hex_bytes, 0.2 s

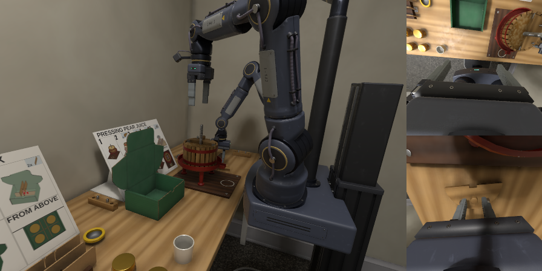R 117 433 1170, 0 100 0, -96 0 27, 35. L -12 64 758, 0 100 0, 38 0 93, 110. Base. Camera 482, 1 24 97, 100 -6 0

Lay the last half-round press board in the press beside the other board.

8027FC8958018027F1AF8800800800800800800000800800800
